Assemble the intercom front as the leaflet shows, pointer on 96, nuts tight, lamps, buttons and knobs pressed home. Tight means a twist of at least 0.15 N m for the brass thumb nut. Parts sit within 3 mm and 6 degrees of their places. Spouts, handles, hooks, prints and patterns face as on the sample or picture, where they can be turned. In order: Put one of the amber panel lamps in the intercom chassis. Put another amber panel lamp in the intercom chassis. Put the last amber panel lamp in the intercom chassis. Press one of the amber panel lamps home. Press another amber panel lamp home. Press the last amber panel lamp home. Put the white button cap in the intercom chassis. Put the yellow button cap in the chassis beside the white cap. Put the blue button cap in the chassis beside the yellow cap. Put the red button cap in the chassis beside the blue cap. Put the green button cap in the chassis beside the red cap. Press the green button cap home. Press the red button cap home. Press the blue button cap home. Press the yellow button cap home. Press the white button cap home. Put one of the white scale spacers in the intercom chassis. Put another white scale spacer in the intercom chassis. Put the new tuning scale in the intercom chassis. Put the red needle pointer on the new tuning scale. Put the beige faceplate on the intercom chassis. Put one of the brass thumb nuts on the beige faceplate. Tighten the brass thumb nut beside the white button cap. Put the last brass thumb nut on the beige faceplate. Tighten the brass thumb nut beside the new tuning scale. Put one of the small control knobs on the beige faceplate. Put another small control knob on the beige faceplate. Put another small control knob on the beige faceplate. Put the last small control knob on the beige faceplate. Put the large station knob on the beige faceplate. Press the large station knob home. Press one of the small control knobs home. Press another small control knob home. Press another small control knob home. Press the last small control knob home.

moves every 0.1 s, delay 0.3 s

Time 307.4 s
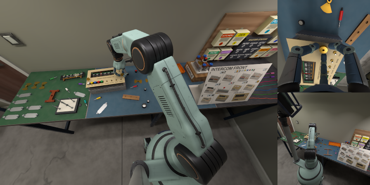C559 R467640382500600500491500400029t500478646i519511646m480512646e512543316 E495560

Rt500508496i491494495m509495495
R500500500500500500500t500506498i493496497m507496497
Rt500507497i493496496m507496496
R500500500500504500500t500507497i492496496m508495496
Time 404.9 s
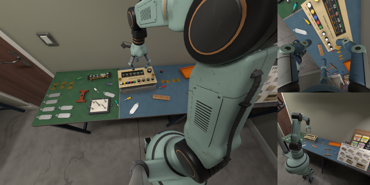C559 R502601367500600500574500567075t500455646i540523647m461523646e536511292 E495560

done
